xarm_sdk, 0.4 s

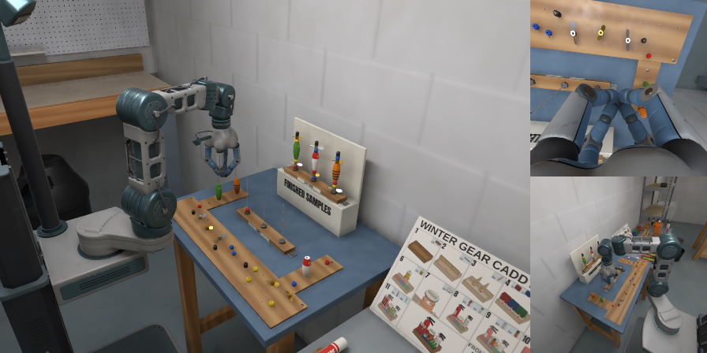R 463 -16 175, -1 1 -100, 61 79 0, 7, tips 0 -13 157, 13 0 157, 0 13 157, -13 0 157. Base. Camera -91 -1057 784, 50 72 -47, 82 -57 1
arm.set_servo_cartesian([463.4, -15.8, 175.3, 179.9, -0.5, 142.3])
arm.set_gripper_position(35)
arm.move_thumb(0.0, -12.8, 156.7)
arm.move_index(13.4, 0.0, 156.8)
arm.move_middle(0.0, 12.8, 156.9)
arm.move_ring(-13.4, 0.0, 157.2)
base.move(0.0, 0.0, 0.0)

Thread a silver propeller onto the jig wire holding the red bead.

arm.set_servo_cartesian([515.5, -70.5, 207.6, 180.0, 0.0, 136.5])
arm.set_gripper_position(0)
arm.move_thumb(0.0, -8.9, 154.8)
arm.move_index(7.2, 0.0, 153.8)
arm.move_middle(0.0, 6.9, 153.9)
arm.move_ring(-6.6, 0.0, 154.0)
